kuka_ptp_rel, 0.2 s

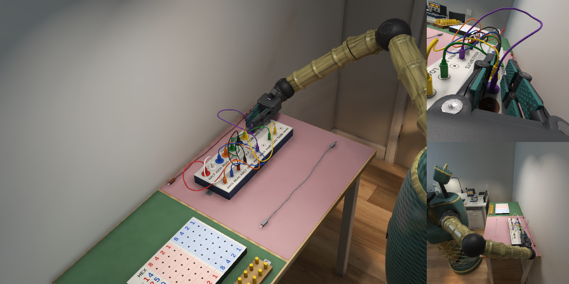R joints 123 58 19 86 36 -69 50, 772 -409 81, 25 96 -9, 97 -25 0, 22. Torso joints 520. Base. Camera 189 974 1270, 37 -67 -65, -90 -42 -9

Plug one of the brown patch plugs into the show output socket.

PTP_REL {A1 -0.03, A2 0.00, A3 -0.01, A4 -0.03, A5 0.01, A6 -0.05, A7 0.01}
